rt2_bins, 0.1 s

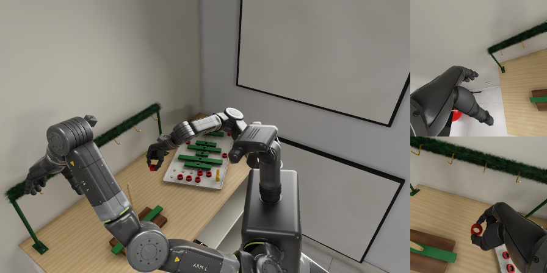R 520 -210 212, 20 37 -91, 88 -47 0, 13, tips 15 29 124, 15 68 125, 7 45 63, -10 43 56, -22 42 51. L 595 202 478, 0 0 -100, -100 0 0, 96, tips 15 12 123, 21 -106 124, 4 -106 125, -13 -107 122, -28 -104 102. Base. Camera 90 654 1031, 18 -79 -58, -98 -21 -2

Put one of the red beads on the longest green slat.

0 129 143 140 128 127 138 255 128 128 128 128 128 128 128 128 128 128 128 128 128 128 128 128 128 128 128 128 128 0 128 128 128 128 128 128 128 128 128 128 128 128 128 128 128 128 128 128
